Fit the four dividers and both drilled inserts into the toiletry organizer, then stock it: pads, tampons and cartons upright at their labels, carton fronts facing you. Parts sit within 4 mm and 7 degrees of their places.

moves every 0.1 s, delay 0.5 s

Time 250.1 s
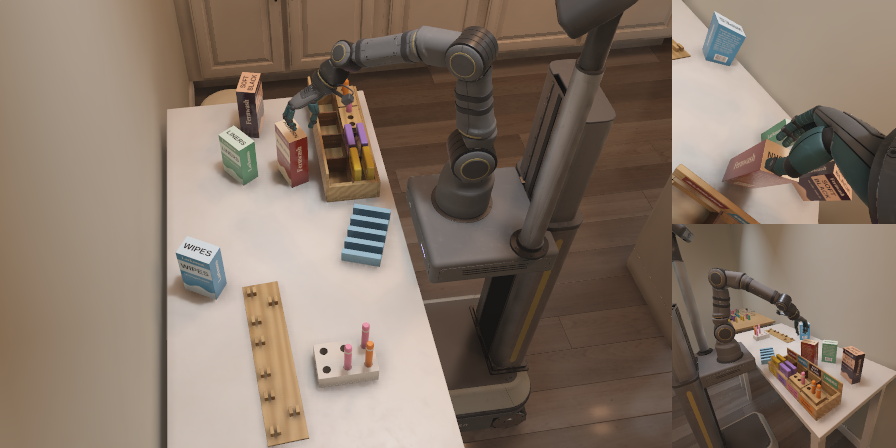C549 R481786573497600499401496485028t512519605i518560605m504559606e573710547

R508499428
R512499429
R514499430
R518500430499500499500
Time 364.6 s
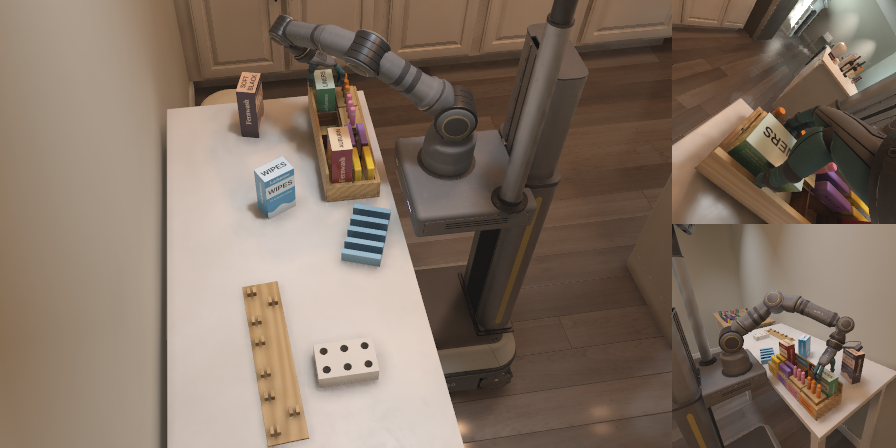C549 R496805648501600500599499513072t513497605i518582605m504581606e521738587

R485492496500476500500
R484494496500476500500
R484494497500476500500
R484495496500476500500
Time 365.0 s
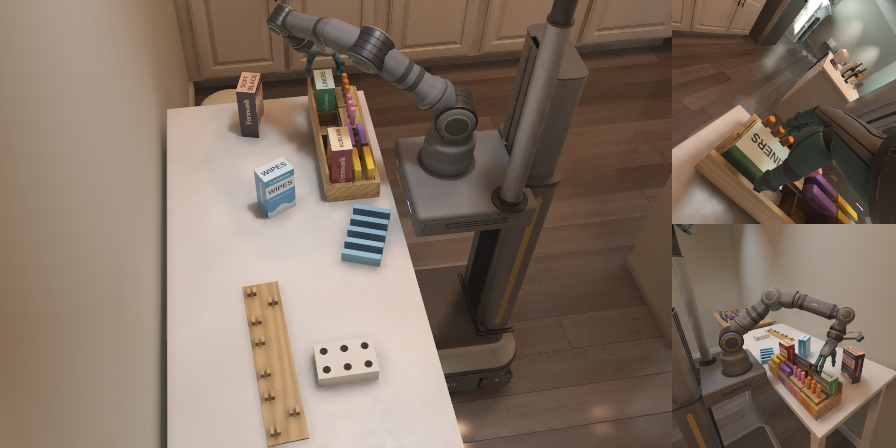C549 R494798648501600500597499524074t513496605i518583605m504582606e523735585

R484495496500476500500
R484496496500475500500
R485496497500475500500
R485496497500476500500
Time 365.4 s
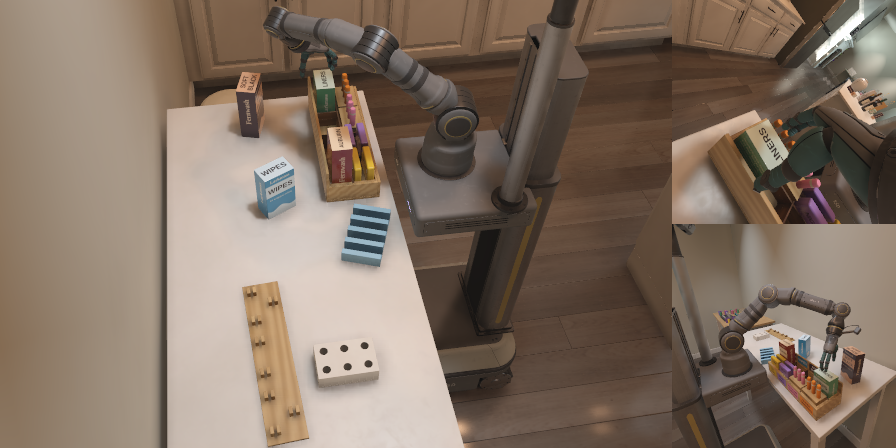C549 R489795646501600500587499549074t513496605i518583605m504582606e525732581

R485496496500476500500
R484496496500476500500
R484496496500476500500
R484496496500476500500
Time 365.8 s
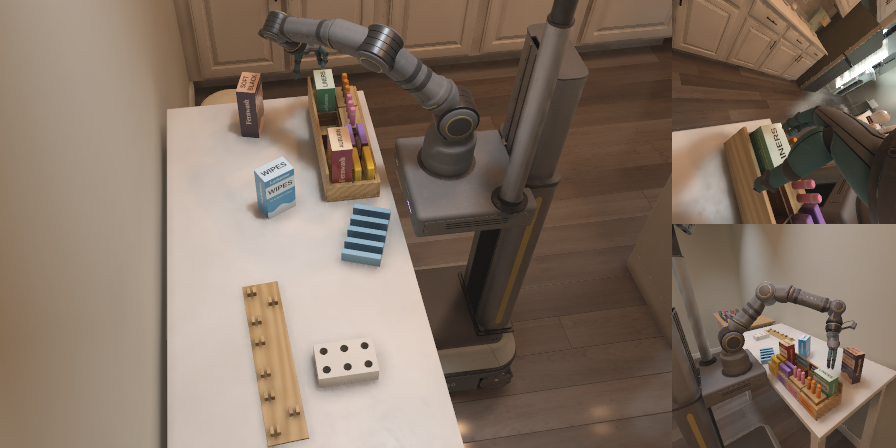C549 R484794645501600500571499571074t513496605i518583605m504582606e528729578

R484496496500476500500
R485497497500476500500
R485497497500476500500
R485497497500476500500
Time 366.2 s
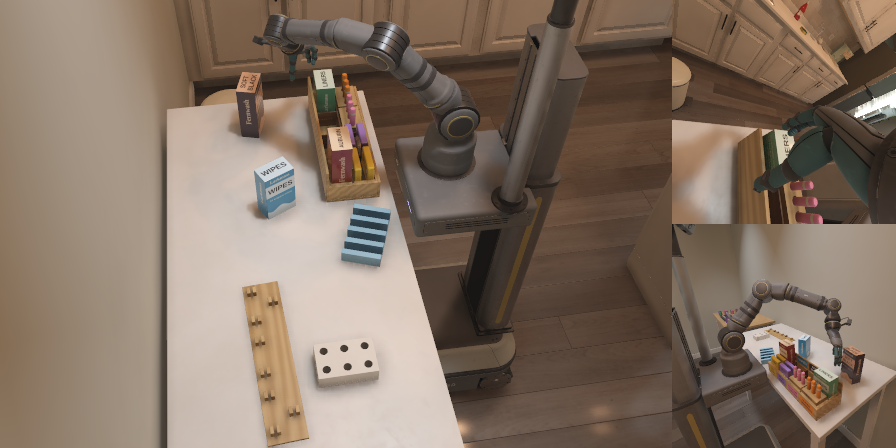C549 R479793644501600500549499587074t513496605i518583605m504582606e531726577

R484496496500476501500
R484496496500475501500
R485496496500475501500
R485497497500476500500
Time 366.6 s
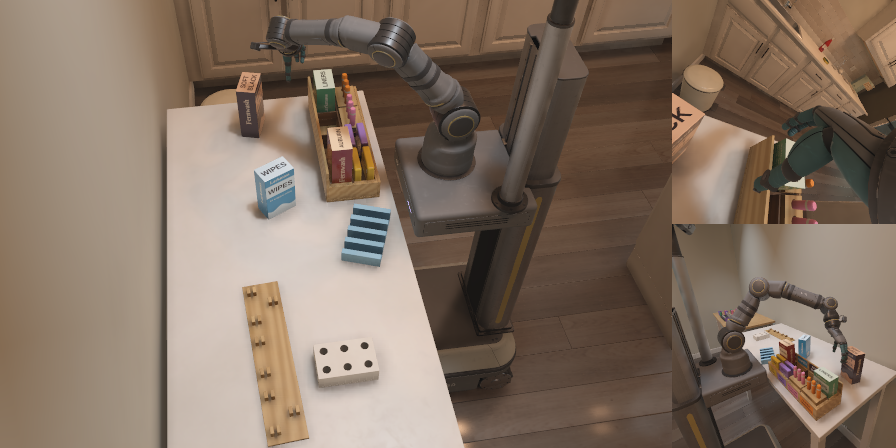C549 R474792643501600500524499597074t513496605i518583605m504582606e534724576

R485497497500476500500
R485497497500476500500
R485497497500476500500
R485496497500476500500
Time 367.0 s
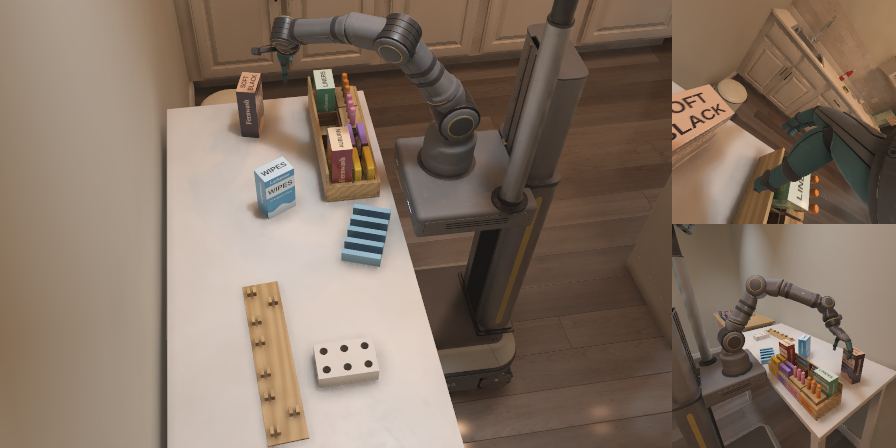C549 R469791641500600500496500600074t513496605i518583605m504582606e537721577

R484497497500476500500
R484497496500476500500
R484497497500476500500
R485497497499476500500
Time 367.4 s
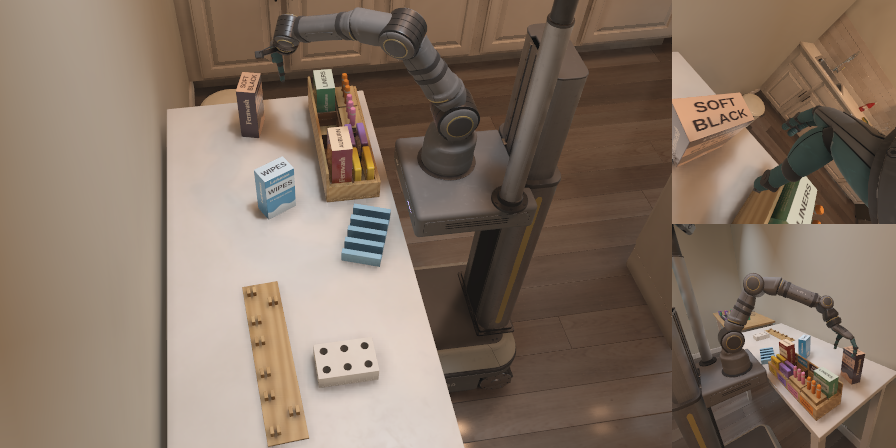C549 R464790640500600500469500595074t513496605i518583605m504582606e540719579

R485497497499476500500
R485497497500476500500
R484498497500475500500
R484498497500476500500
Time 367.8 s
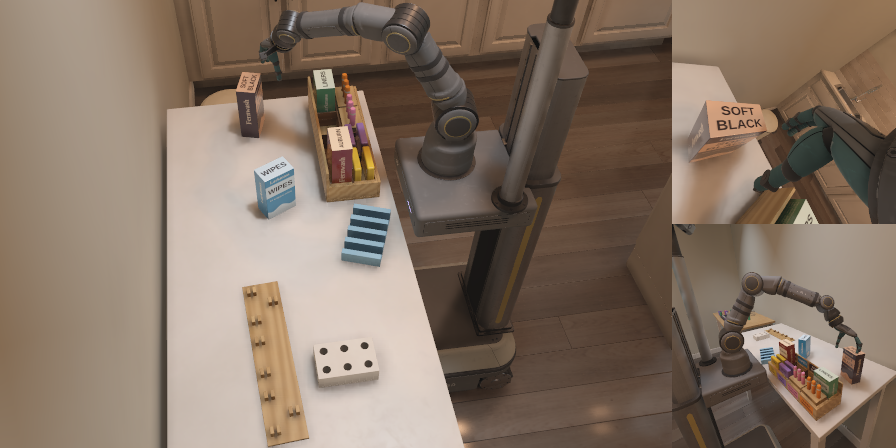C549 R459789639501600501444500583074t513496605i518583605m504582606e541719582

R484498497500476500500
R485499497500476500500
R485499497500475500500
R485500497500475500500
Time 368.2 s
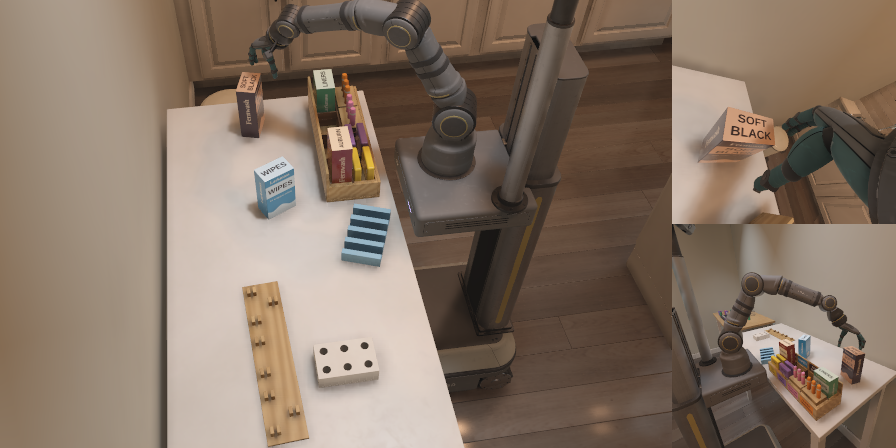C549 R454788638501600500424500565074t513496605i518583605m504582606e541719587

R485501497500476500500
R486504497500479501500
R488506497499482501500
R492505498499488501500
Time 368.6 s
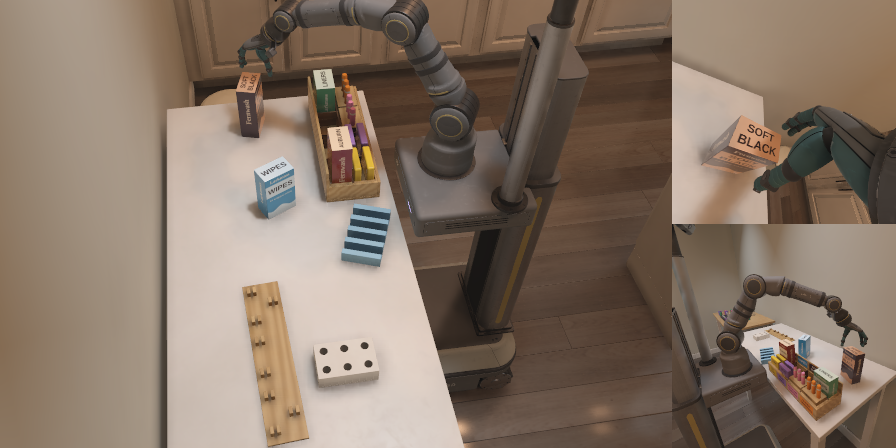C549 R449788637501600501409501542074t513496605i518583605m504582606e541721594

hold
R499501500500498500500
hold
hold
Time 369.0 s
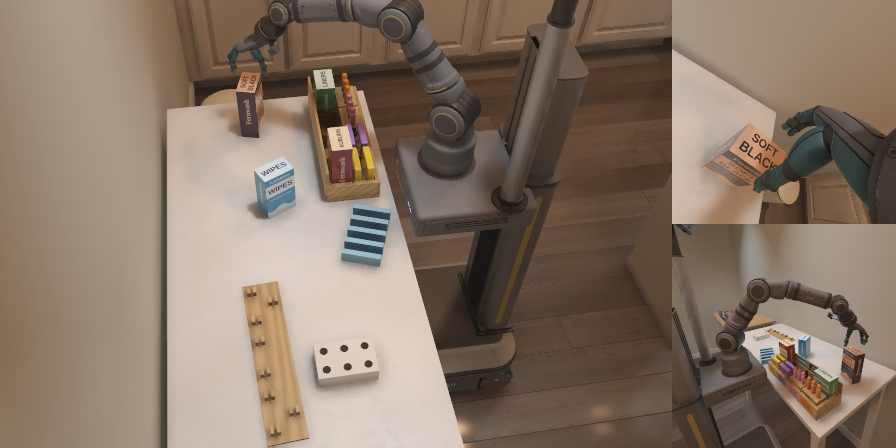C549 R444789636500600501402500518074t513496605i518583605m504582606e539725600

hold
R500501500
R500503500
R500505500
R500507500
R500508500
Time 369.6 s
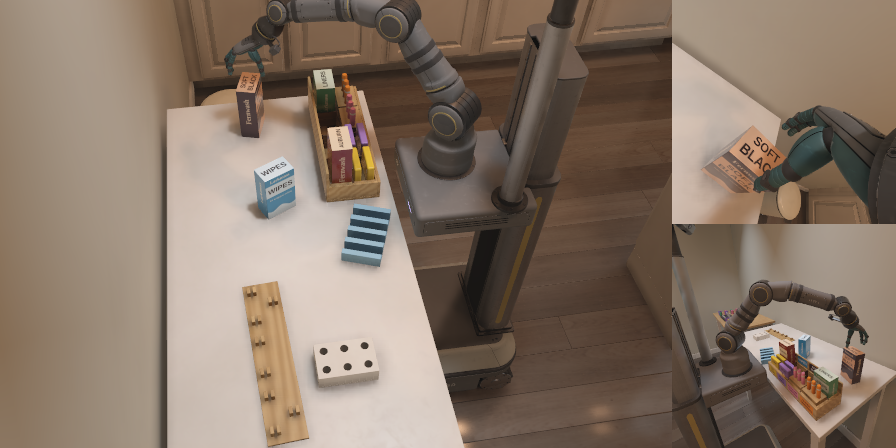C549 R443790636500600500401500512074t513496605i518583605m504582606e538726602

R500508499
R500508499
R500507500
R500507500
R500507500
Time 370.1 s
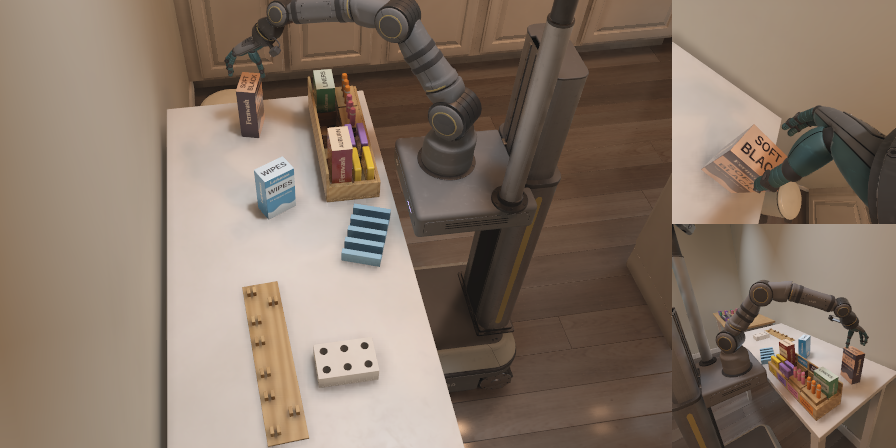C549 R443791636500600500401500512074t513496605i518583605m504582606e538726602

R500508500
R500508500
R500508500
R500507500
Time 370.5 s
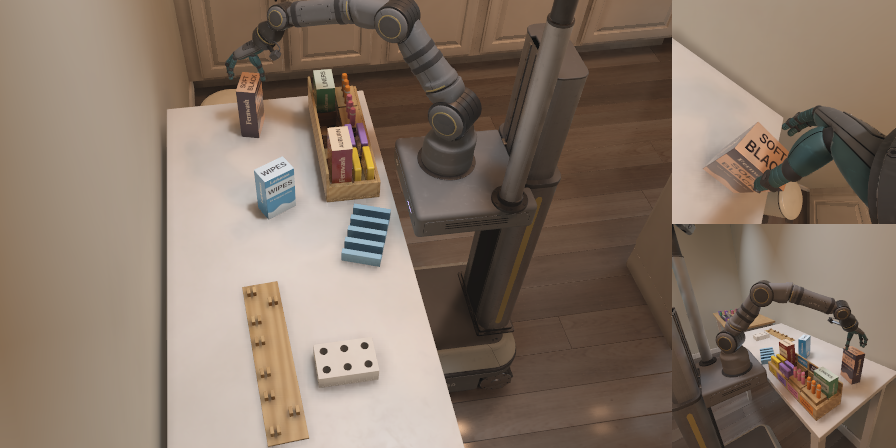C549 R443794636500600500401500512074t513496605i518583605m504582606e538726603

R500507500
R500507500
R499507500
R499507500
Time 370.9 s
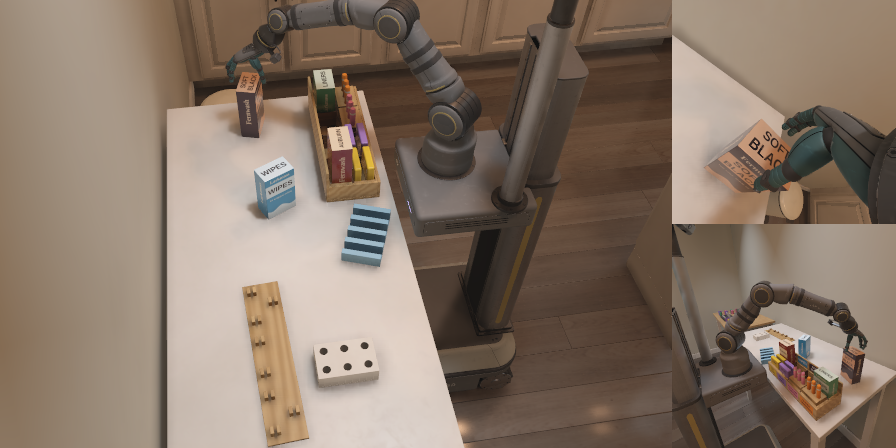C549 R443796636500600500401500512074t513496605i518583605m504582606e537727603

R499506500
hold
R500502500
hold
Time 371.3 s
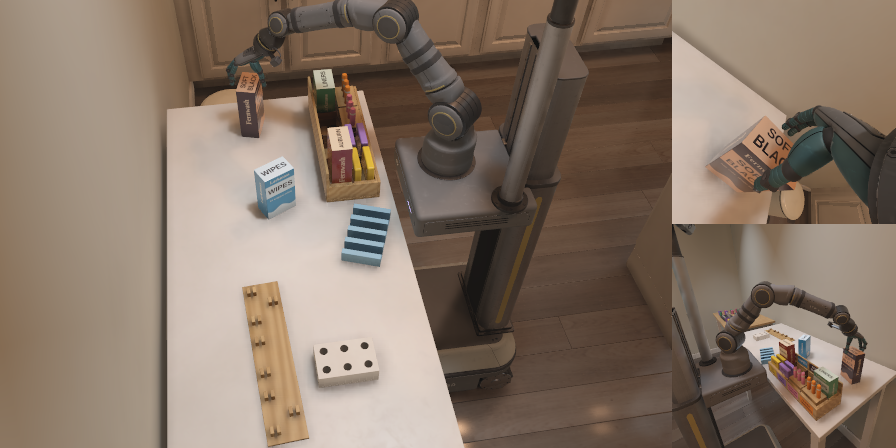C549 R443799636500600500401500512074t513496605i518583605m504582606e537727603

hold
Rt500501500i500499500m500499500
Rt500504500i500495500m500496500
Rt500504500
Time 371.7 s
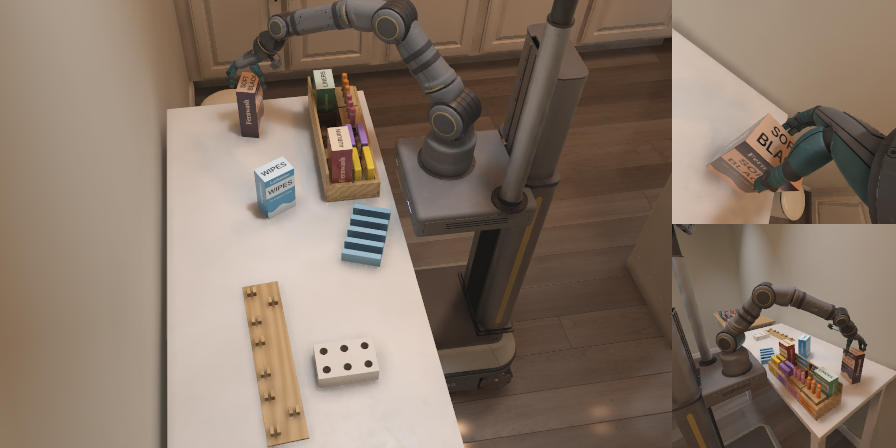C549 R443801636500600500401500512074t513496605i518583605m504582606e536728604

Rt500504500i500496500m500496500
Rt500504500i500496500m500495500
Rt500504500i500496500
Rt500504500i500496500m500495500
Rt500504500i500496500m500495500
Rt500504500i500495500m500495500
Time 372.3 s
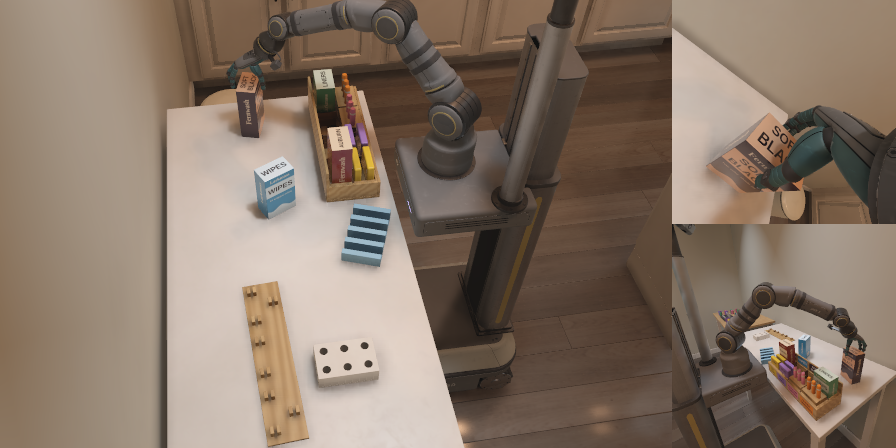C549 R443801636500600500401500512067t513499605i518578605m504579606e536728604

Rt500504500m500495500
Rt500504500i500495500m500495500
Rt499500500i500495500m500495500
Rt500499500i500495500m499500500
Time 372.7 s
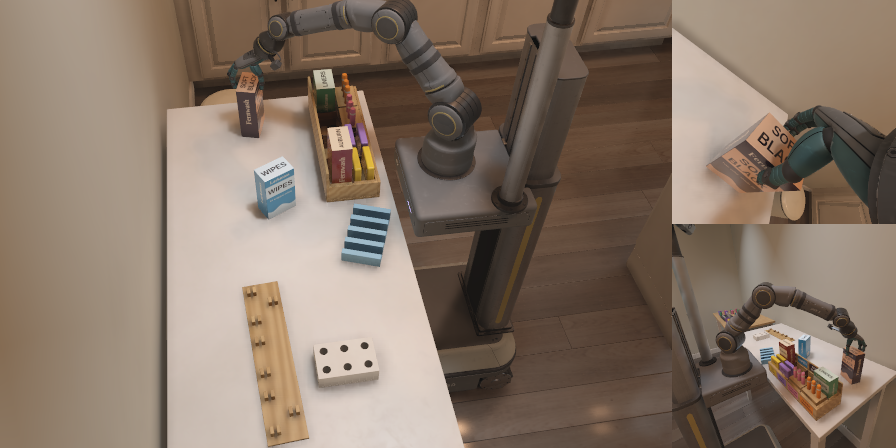C549 R443801636500600500401500512059t513503605i518574605m504575606e536728604

Rt500503500i500499500m500499500
Rt500509499i500498499m500499499
Rt501514499i499495499m500496499
Rt500512499
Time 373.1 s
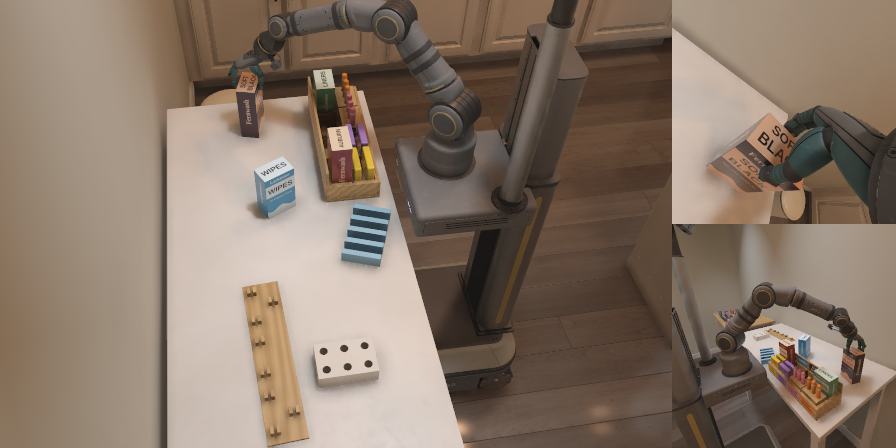C549 R443801636500600500401500512050t513506605i518568606m504568606e536728604

Rt500512499i500492499m500494499
hold
hold
R500490500
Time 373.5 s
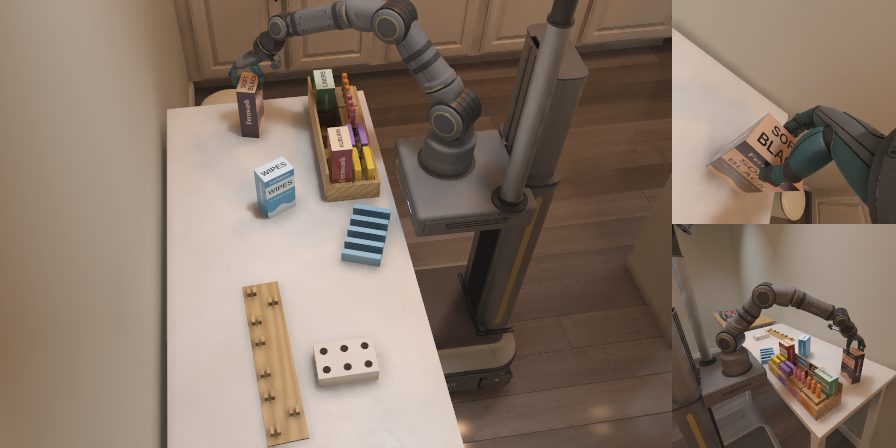C549 R443801636500600500401500512048t513508604i518568605m504568605e536728604

R501479500
R506467501500498500500
R513459502500496500500
R522452504500493500500
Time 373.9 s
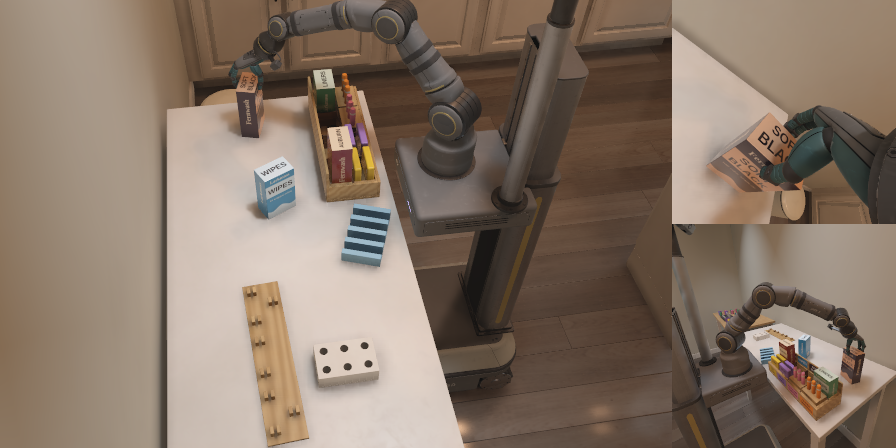C549 R443801636500600500401500512047t513508604i518567605m504568605e536728604

R529447506500492500500
R534444507500490500500
R536444507500489500500
R536446507500489500500
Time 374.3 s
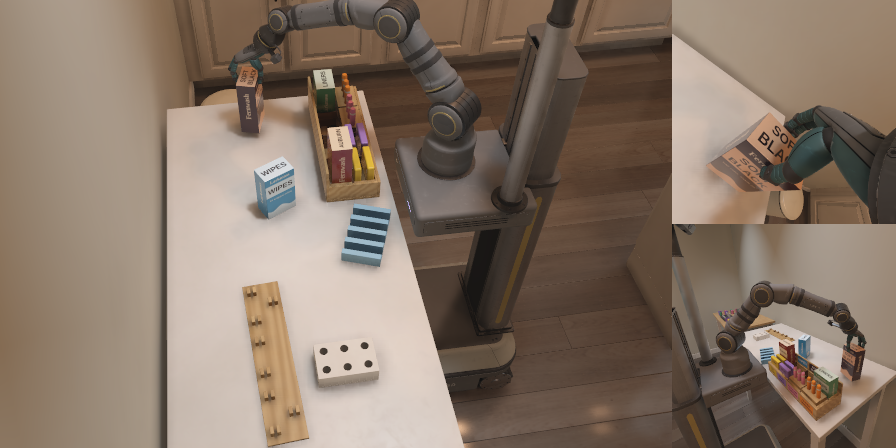C549 R445793636500600500401500511047t513508604i518567605m504568605e539726603

R534450507500490500500
R530457506500491500500
R525466505500492500500
R519478504500494500500
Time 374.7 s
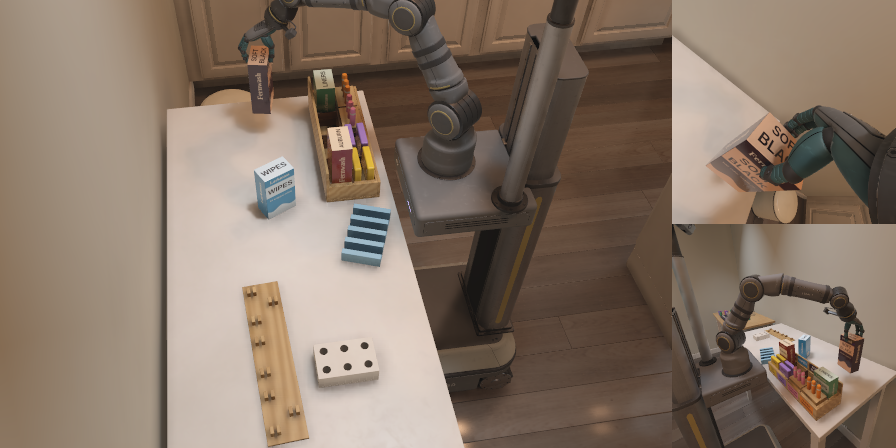C549 R455775638500600500400500500047t513508604i518567605m504568605e548720601

R514489503500496500500
R508496502
R504499501
hold
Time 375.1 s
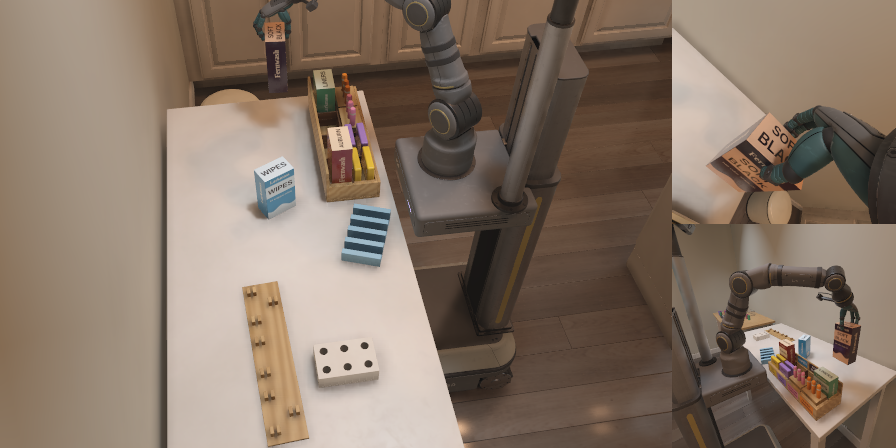C549 R465761640499600500401499490047t513508604i518567605m504568605e554716599

hold
hold
B497503500
B488510500
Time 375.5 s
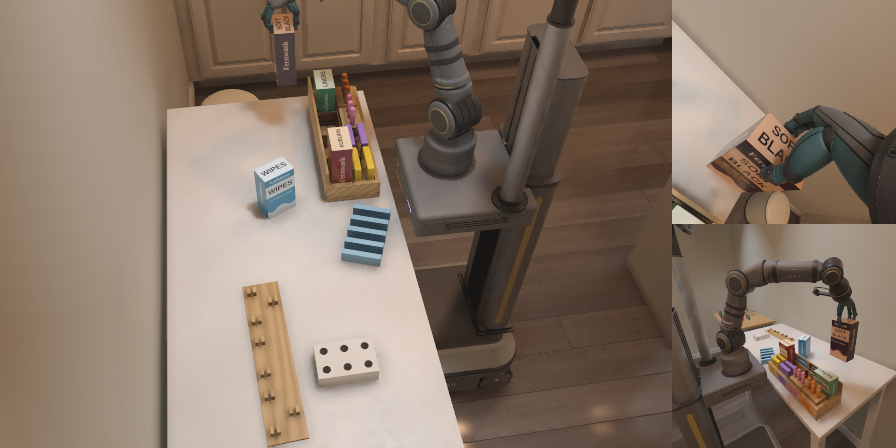C549 R469758641499600500401499486047t513508604i518567605m504568605e556716599

B475520500
R503497498500500500500 B463529500
B455535500
B454536501
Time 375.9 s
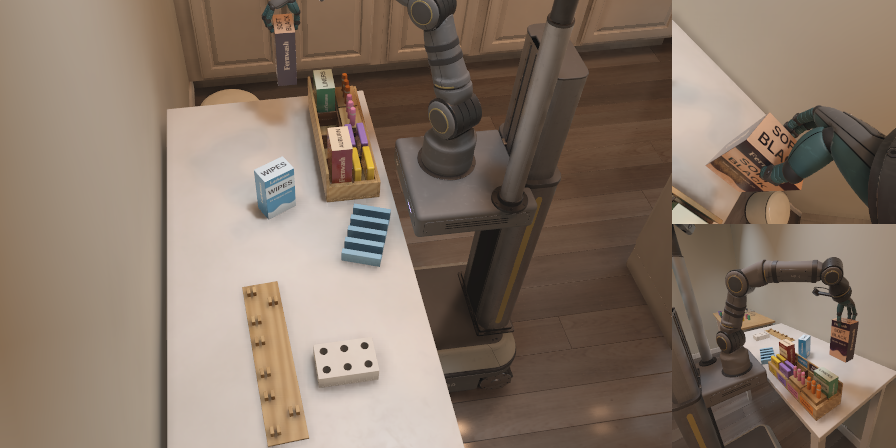C549 R469758641499600500401499486047t513508604i518567605m504568605e556716599

B459533501
R499500500t502512499i499493500 B469525500
B482515500
hold
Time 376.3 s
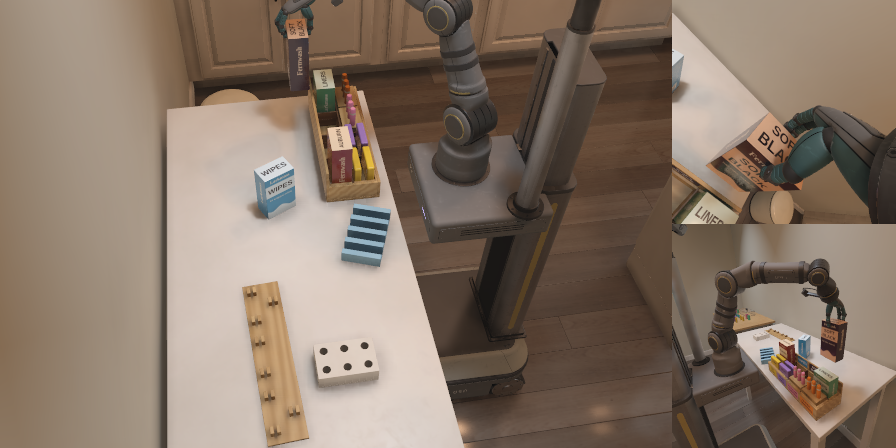C549 R483758633499600500401499486047t513508604i518567605m504568605e570716591

hold
hold
Rt499512499i500492499
hold
